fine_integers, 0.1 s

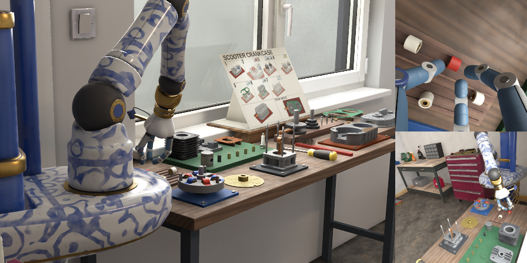R 350 431 58, -13 31 -94, 93 37 -1, 23, tips 0 -33 146, 12 6 147, -11 7 147. Base. Camera -354 -1316 567, 43 88 -22, 90 -44 1
34977,43054,5808,-15970,-23464,-2677,2349,0,-3257,14637,1193,645,14681,-1135,657,14681,0,0,0

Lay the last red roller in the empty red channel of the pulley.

34960,43168,5478,-15889,-23520,-2708,2349,0,-3261,14632,1206,643,14678,-1073,663,14693,-16,-3,1
